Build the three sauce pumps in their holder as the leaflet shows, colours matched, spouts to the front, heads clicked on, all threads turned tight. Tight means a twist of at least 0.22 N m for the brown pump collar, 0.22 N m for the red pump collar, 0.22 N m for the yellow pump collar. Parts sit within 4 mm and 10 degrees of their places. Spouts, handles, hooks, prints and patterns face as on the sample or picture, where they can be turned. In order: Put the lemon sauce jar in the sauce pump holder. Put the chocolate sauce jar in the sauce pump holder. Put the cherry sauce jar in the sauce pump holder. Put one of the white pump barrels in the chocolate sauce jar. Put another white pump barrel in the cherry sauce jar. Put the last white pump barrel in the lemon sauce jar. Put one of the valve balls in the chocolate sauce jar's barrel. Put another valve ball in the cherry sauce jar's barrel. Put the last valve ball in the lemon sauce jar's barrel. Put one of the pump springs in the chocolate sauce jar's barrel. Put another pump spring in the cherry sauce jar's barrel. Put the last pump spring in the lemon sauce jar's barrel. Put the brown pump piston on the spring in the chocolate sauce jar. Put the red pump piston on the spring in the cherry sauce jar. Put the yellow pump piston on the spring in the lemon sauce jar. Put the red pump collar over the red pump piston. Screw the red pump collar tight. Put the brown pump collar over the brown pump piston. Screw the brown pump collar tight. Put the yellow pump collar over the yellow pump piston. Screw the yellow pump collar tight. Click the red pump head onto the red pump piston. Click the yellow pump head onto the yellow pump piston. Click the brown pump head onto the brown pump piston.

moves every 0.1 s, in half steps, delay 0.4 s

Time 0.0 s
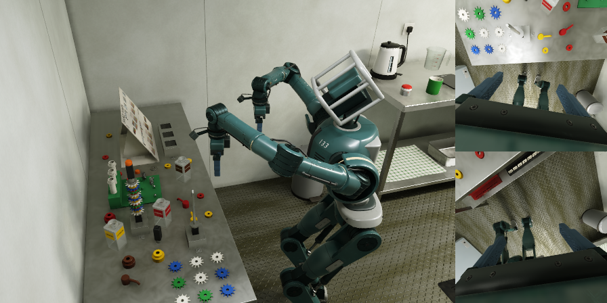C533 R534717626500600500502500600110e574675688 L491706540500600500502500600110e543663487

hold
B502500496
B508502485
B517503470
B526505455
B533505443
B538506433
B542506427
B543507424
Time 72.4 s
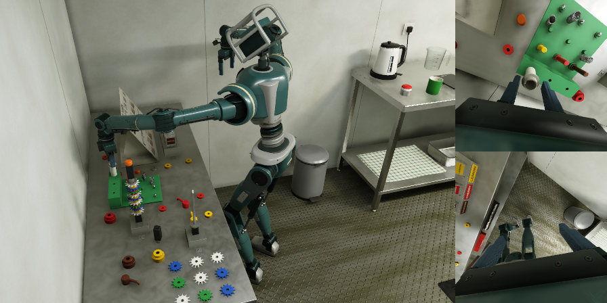C533 R498699756500600500550500587110e563659792 L367753609500600500547500411043e436683584

hold
L500490500500500500495
L500470500
L500450500
L500440500
L501436502
L503434503
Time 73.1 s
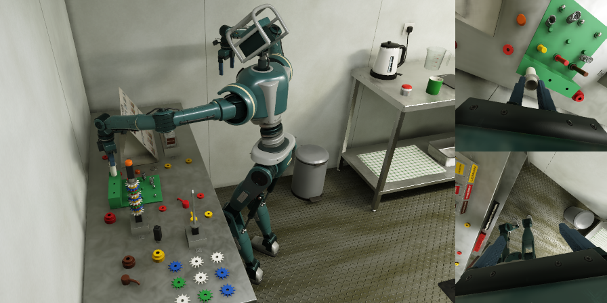C533 R498699756500600500550500587110e563659792 L367752609500600500547500411024e436683584

L514440514
L532450533502502499500
L550454552
L564450566e516478479
L571448571500502500500e511478486
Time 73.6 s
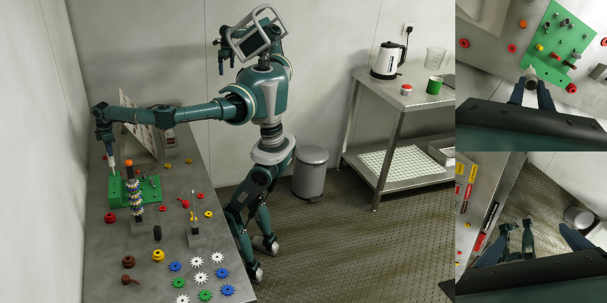C533 R498699756500600500550500587110e563659792 L367735610500600500547500412024e438677582

L570450574e508480494
L567452577500502497500e501478507
L565452581500502497500
L562454586
L557458590
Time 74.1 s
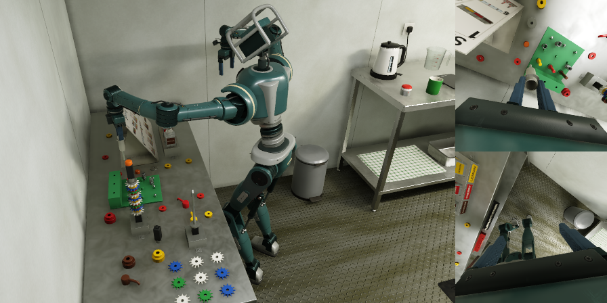C533 R498699756500600500550500587110e563659792 L380724623499600500545500411024e441673578

L550462596
L542470600
L536478605e481466572
L530486610e483470578
L524490612
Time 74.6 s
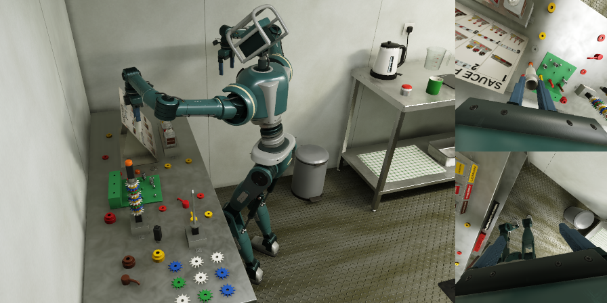C533 R498699756500600500550500587110e563659792 L396712644500600500544500410024e439667583

L517498613501498502500
L511506612
L507512613500498500500
L505518611
L507522613501498502500
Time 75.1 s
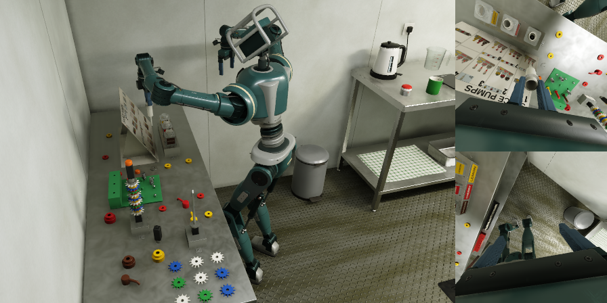C533 R498699756500600500550500587110e563659792 L405706671500600499544499410024e434660602

L507524610
L510526611501498502500
L512532604
L516538595
L512554572
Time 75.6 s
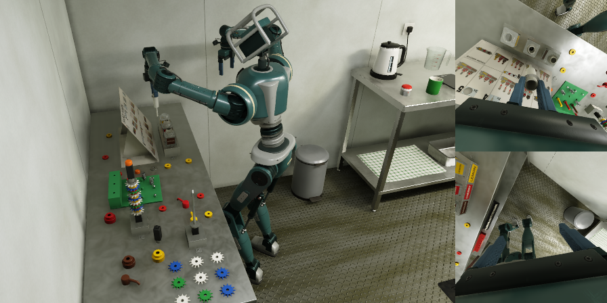C533 R498699756500600500550500587110e563659792 L408710701501600499546499411024e433661630

L507574541
L501582514
L500570503
L500544500
L500518500
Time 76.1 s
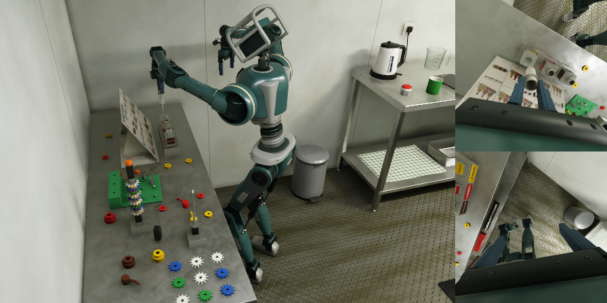C533 R498699756500600500550500587110e563659792 L411721727500600500547499411024e441670658

hold
hold
hold
hold
hold
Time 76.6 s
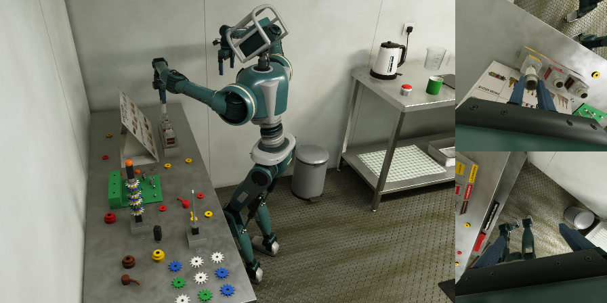C533 R498699756500600500550500587110e563659792 L411734728500600500547500411024e440675658

hold
L499502498
L499506498
L500512497
L502514499
L500512500
L500512500
L500512500
L500512500
L500512500
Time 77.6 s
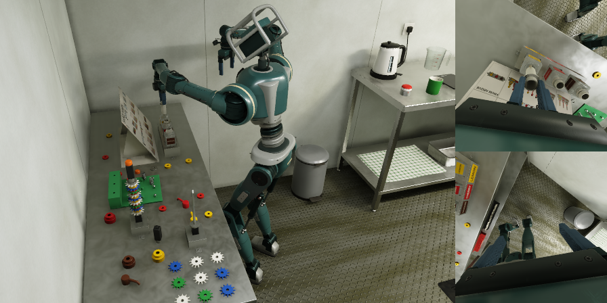C533 R498699756500600500550500587110e563659792 L411736728500600500547500411024e439676658

L500512500
L500512500
L500512500
L500512500
L500512500
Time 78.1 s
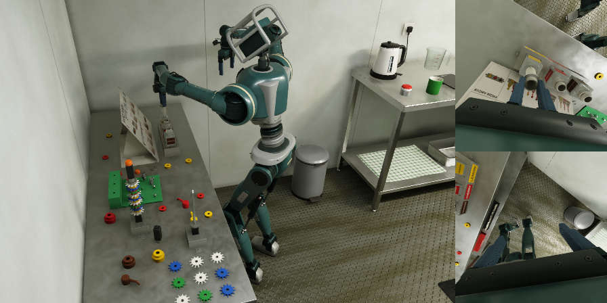C533 R498699756500600500550500587110e563659792 L411739728500600500547500412024e439677658

L500512500
L500512500
L500510500
L500510500
L500512500
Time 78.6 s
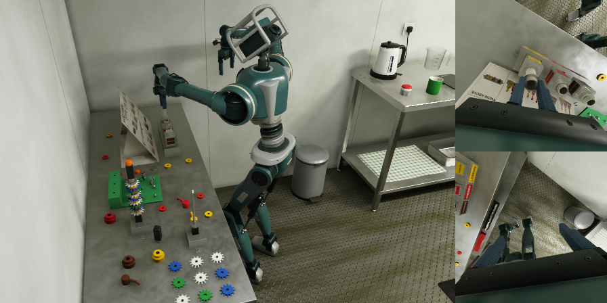C533 R498699756500600500550500587110e563659792 L411742728500600500547500412024e439679658

L500514500
L500512500
L500512500
L500512500
L500512500
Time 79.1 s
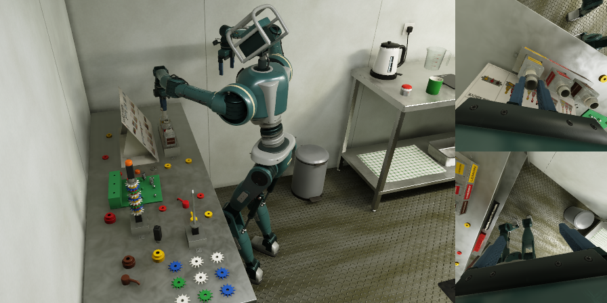C533 R498699756500600500550500587110e563659792 L411745728500600500547500412024e439681658

L500512500
L500512500
L500512500
L500512500
L500512500
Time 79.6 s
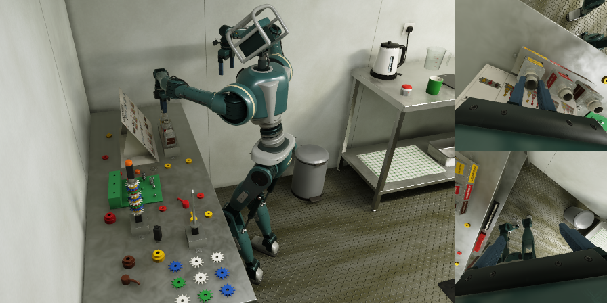C533 R498699756500600500550500587110e563659792 L411748728500600500547500412024e439682658

L500512500
hold
L502504499
hold
L500504500
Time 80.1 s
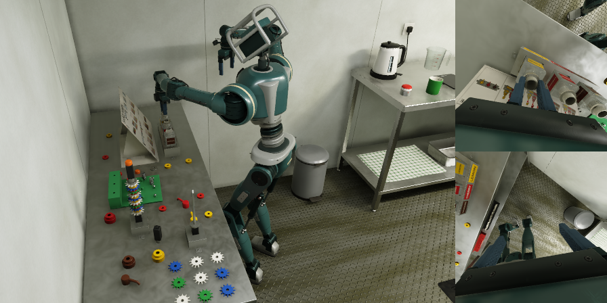C533 R498699756500600500550500587110e563659792 L411751728500600500547500411024e439684659

hold
hold
L500500500
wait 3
L500500500500500500515
hold
hold
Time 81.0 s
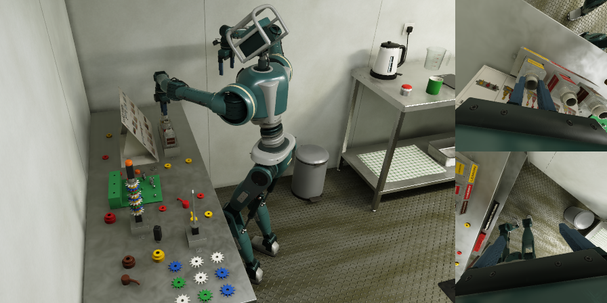C533 R498699756500600500550500587110e563659792 L411752728500600500547500411024e439684659

hold
hold
L500488497
L501468494
L501452476
L504452451500500500489
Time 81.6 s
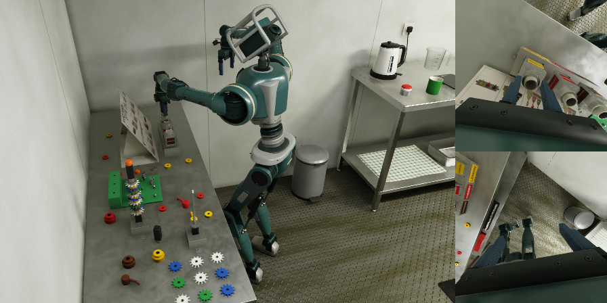C533 R498699756500600500550500587110e563659792 L411752728500600500547500411039e439684659

L501468419
L502496398
L502514388
L502520385
L505520385
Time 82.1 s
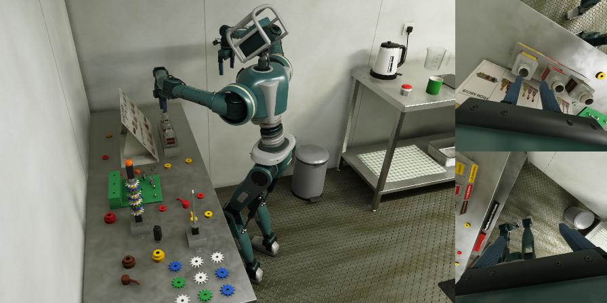C533 R498699756500600500550500587110e563659792 L412743721500600500547500411032e436679652

L505520385
L504520384
L502520385
L505522385
L503522387e526506399
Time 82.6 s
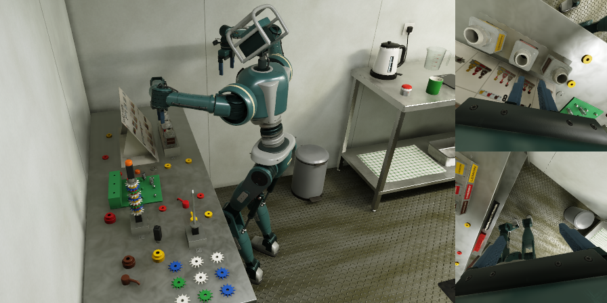C533 R498699756500600500550501587110e563659792 L413746691499600500547501411028e429675622

L502522385499500498500e533506401
L504524384
L505526385
L505526385
L504526384
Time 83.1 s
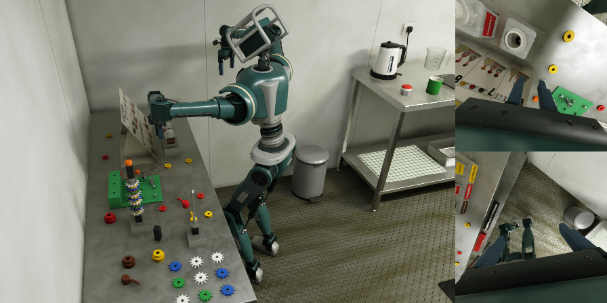C533 R498699756500600500550500587110e563659792 L413751662500600500547500412028e433677594

L503528387
L503528387
L503528387
L503528387
L503528387
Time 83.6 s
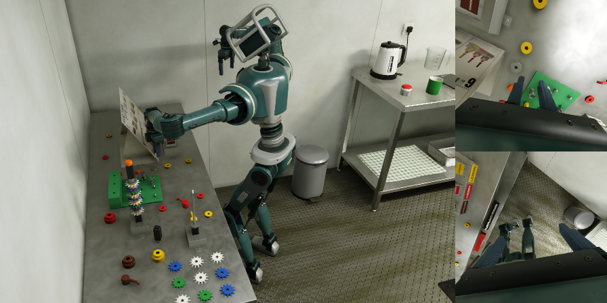C533 R498699756500600500550500587110e563659792 L415758632500600500547500411028e446682569

L503528389
L504526397e563516467
L503530418e545516479
L501534450
L500528477
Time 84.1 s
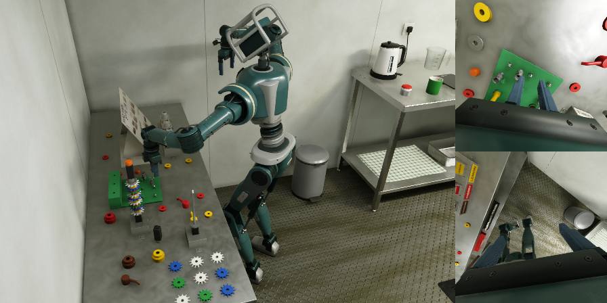C533 R498699756500600500550500587110e563659792 L415765602500600500547500412028e465686553

L501514492
hold
hold
hold
hold
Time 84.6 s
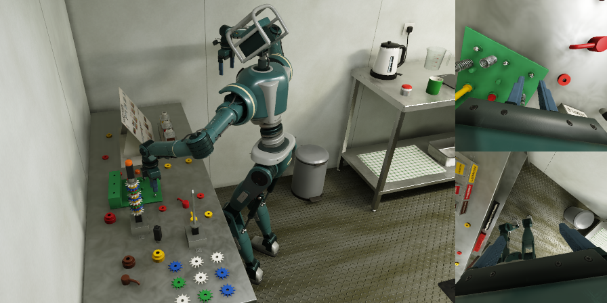C533 R498699756500600500549500587110e563659792 L416773587500600500547500411028e474689548

hold
L500520500
L500538500
L502544499
L500536500
L502524499
L500514500
hold
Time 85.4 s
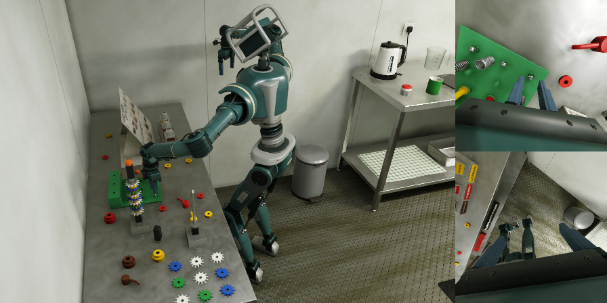C533 R498699756500600500550500587110e563659792 L416776587500600500547500412028e472688549

L500502500
hold
L500500500500500500480
hold
hold
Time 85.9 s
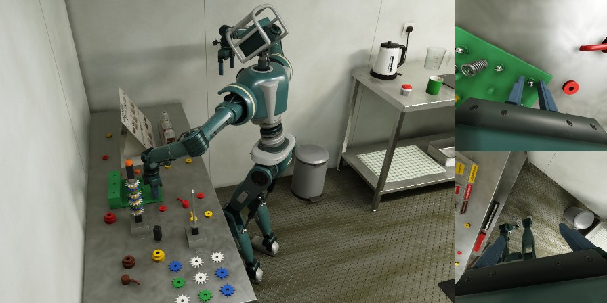C533 R498699756500600500550500587110e563659792 L416782587500600500547500412028e469688550

hold
L500500500500500500497
hold
L501490502500500500497
L502470506
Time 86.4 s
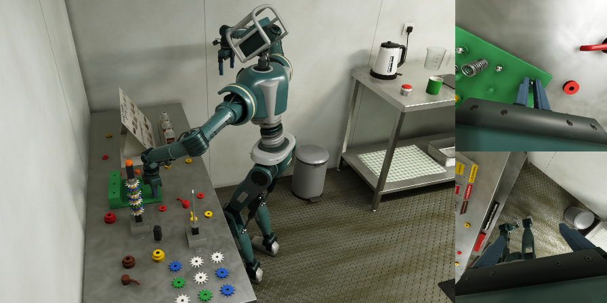C533 R498699756500600500550500587110e563659792 L416782587500600500547500412010e469688550

L502454524
L503448554
L504450582
L507456597
L508464602
L509466606
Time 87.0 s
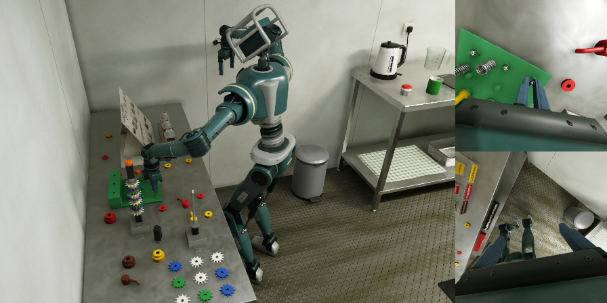C533 R498699756500600500550500587110e563659792 L417776591500600500547500412010e471688549

L509466606
L509466606
L509464606
L507466605
L507464605
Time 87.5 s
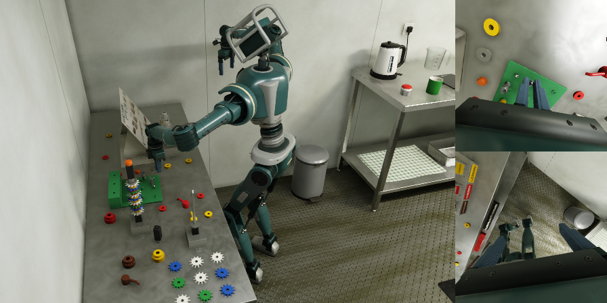C533 R498699756500600500550500587110e563659792 L419764619500600500547500412010e457685558

L509466603e445478578
L507464605e448476586
L506466603e455476585
L507464605
L507464605
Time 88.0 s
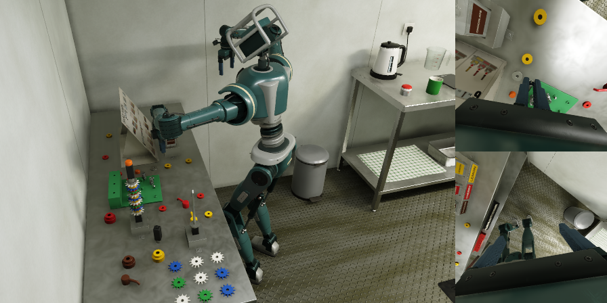C533 R498699756500600500550500587110e563659792 L421756643500600500547500412010e444683572

L508470596
L507480585
L506496565
L503516539
L501524514
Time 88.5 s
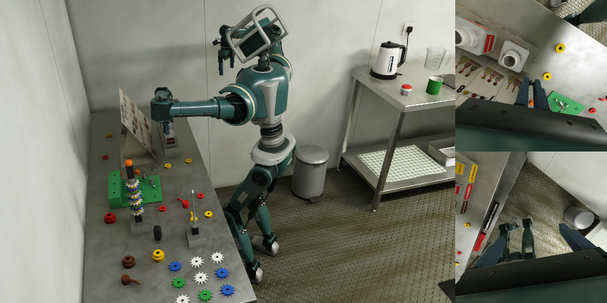C533 R498699756500600500550500587110e563659792 L423747670500600500547500412010e432677595

L500516503
hold
hold
hold
hold
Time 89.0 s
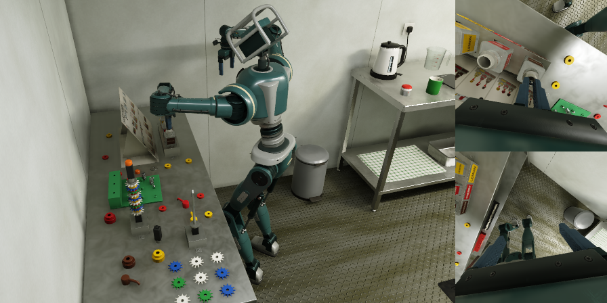C533 R498699756500600500549500587110e563659792 L424748682500600500547500412010e429677608

L500500500500500500512
hold
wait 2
L499492498500502500500
L499476493500504500500
L496474480500510500506
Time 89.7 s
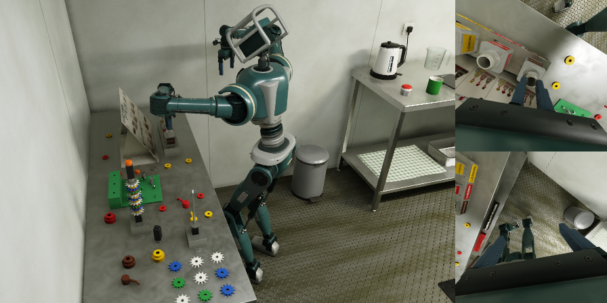C533 R498699756500600500550500587110e563659792 L424748682500600500547500412022e429677608

L494490464500518500500
L492512442500526500500
L490526424500536500500e516508431
L488534409500542500500e523512420
L486536403500546500500e529518418
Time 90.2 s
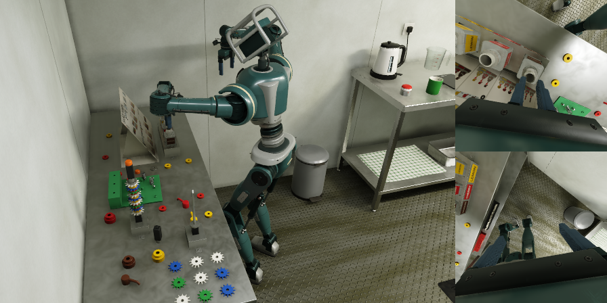C533 R498699756500600500550500587110e563659792 L423745680500600500543500410024e430676606

L485540399500548500500e536520414
L484540397500548500500
L485538399500548500500
L486538400499548498500
L486538400497550500500
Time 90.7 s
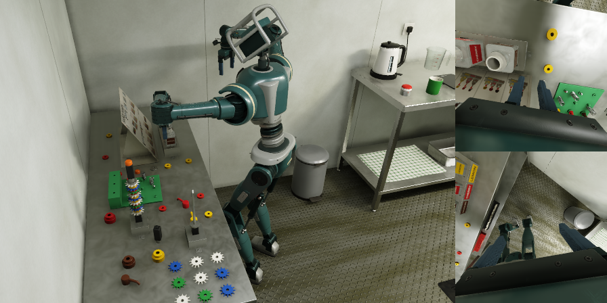C533 R498699756500600500550500587110e563659792 L421751660500600500513500401028e435679588

L487538398498550501500
L485538399500550500500
L485538402500548500500
L486536406500544500500
L489530416500540500500
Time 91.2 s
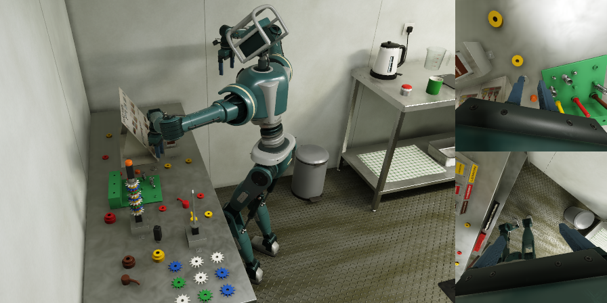C533 R498699756500600500550500587110e563659792 L416762632500600500465500406028e449685565

L491524435500532500500
L493516457498522501500
L495510475498514501500
hold
L500500497
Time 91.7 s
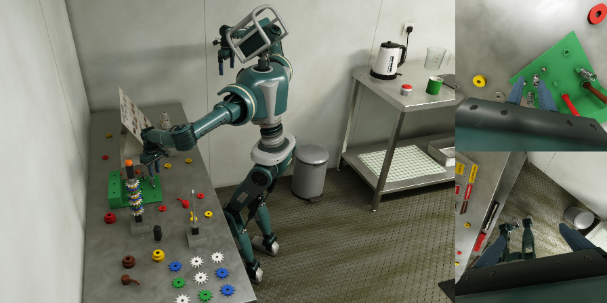C533 R498699756500600500550500587110e563659792 L413770610500600500435500424028e459687557

L500500500
hold
hold
hold
hold
L502518499
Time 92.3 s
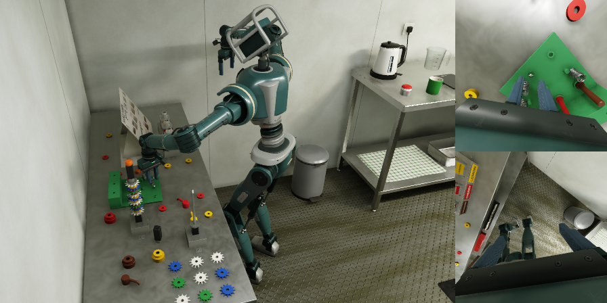C533 R498699756500600500550500587110e563659792 L412773603500600500426500432028e462687555

L503538497
L503544497
L499536498
L499524498
L500514500
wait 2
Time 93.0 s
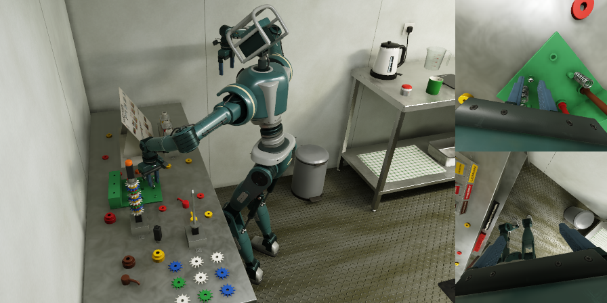C533 R498699756500600500549500587110e563659792 L413779603500600500427500432028e460688556

hold
L500500500500500500480
hold
hold
hold
hold
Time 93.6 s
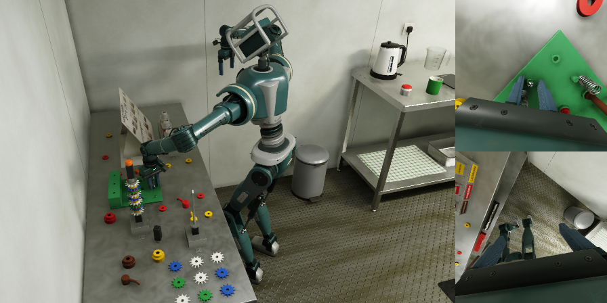C533 R498699756500600500550500587110e563659792 L413782603500600500427500432028e458688557

hold
L500488500
L500466500500500500497
L498436501
L501410502502500499497
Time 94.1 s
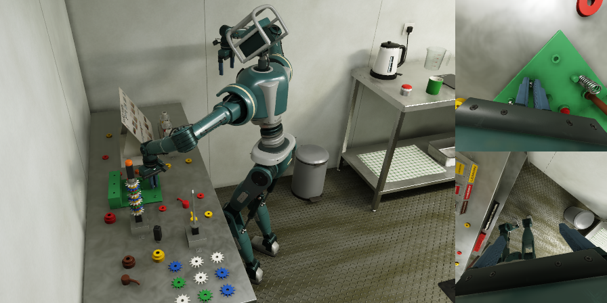C533 R498699756500600500550500587110e563659792 L413782603500600500427500432010e458688557

L500390503
L501384502
L500386513
L501396533
L502416563
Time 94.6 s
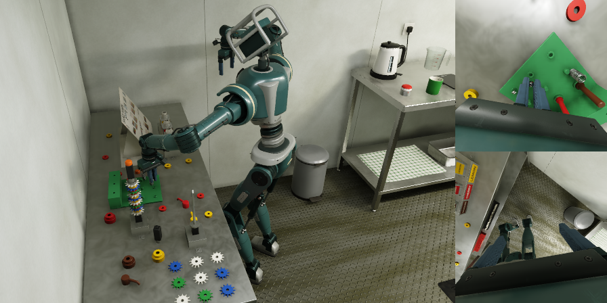C533 R498699756500600500550500587110e563659792 L412770603500600500426500432010e463687554

L503444590e443482538
Re499496498 L506474609e432472553
L505494617
L505502617
L506506616
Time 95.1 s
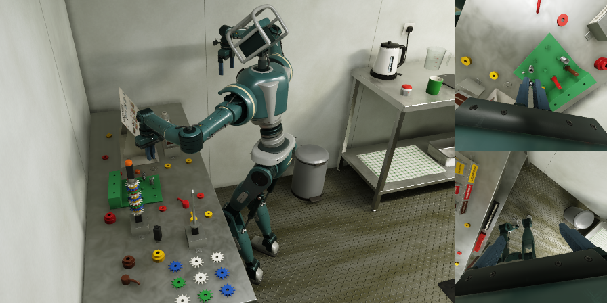C533 R498699756500600500550500587110e563659792 L413743609500600500426500432010e464685553

L506506619
L506506619
L505506617e447484602
L503504616
L503504616
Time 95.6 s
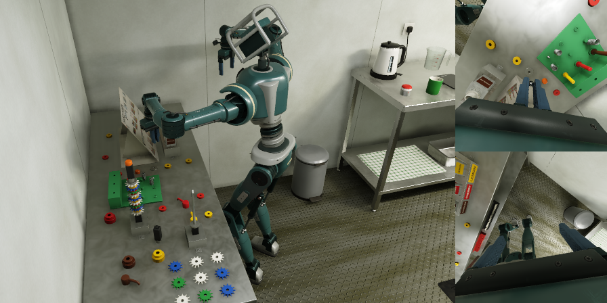C533 R498699756500600500550500587110e563658792 L414740638500600500426500432010e445679570

L506506616
L508506617
L505504617
L505506611
L505508604
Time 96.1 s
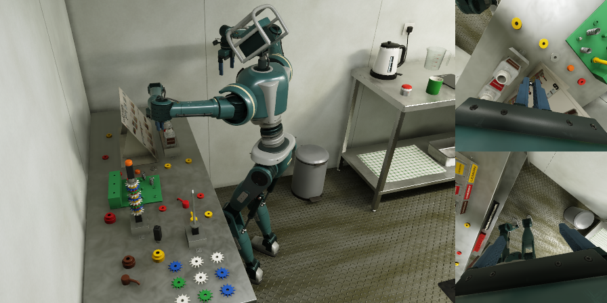C533 R498699756500600500550500587110e563658792 L416742672500600500426500432010e430676602

L504518582
L502532547
L499532518
L498520504
hold
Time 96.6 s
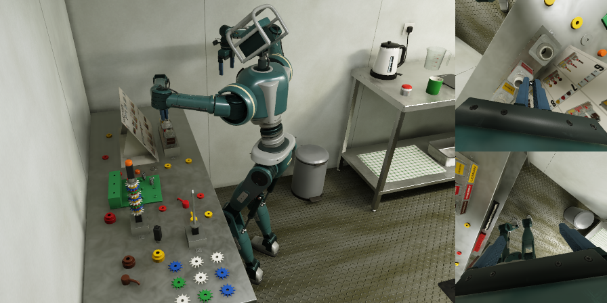C533 R498699756500600500550500587110e563658792 L417743699501600500426500432010e429678625

hold
hold
hold
L500500497e500492497
L501500494
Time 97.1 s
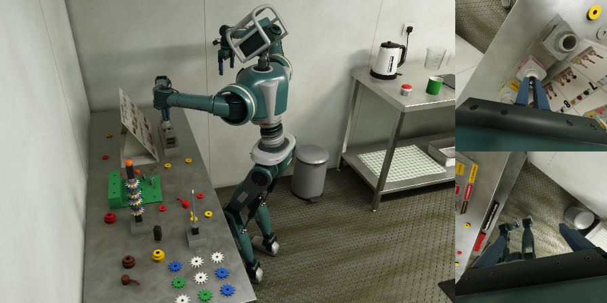C533 R498699756500600500550500587110e563659792 L417749705501600500426500432010e429681632

L501500494
hold
hold
hold
L500500500498500501512
hold
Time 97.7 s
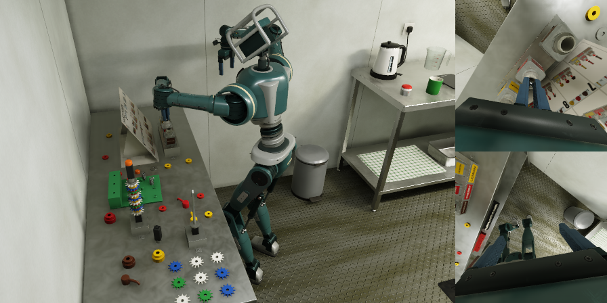C533 R498699756500600500550500587110e563659792 L417749704500600500426501432010e429680631

L500500500500500500500
hold
L499490496
L498472488
L497468464500504500506
L494482433500506500500
